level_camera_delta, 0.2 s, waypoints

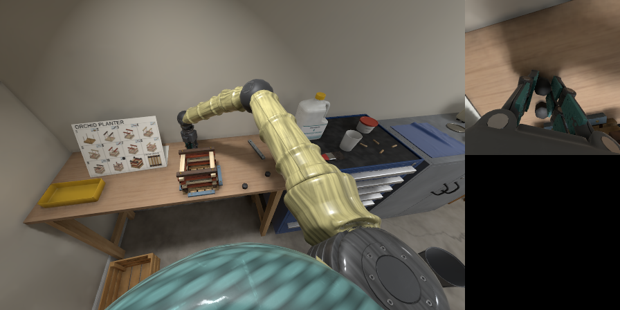R -258 755 781, 0 100 0, 93 0 -37, 26. Base. Head -27 46. Camera 782, 0 72 69, 100 0 0

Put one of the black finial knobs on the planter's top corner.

R500478498501499500474 B500500500
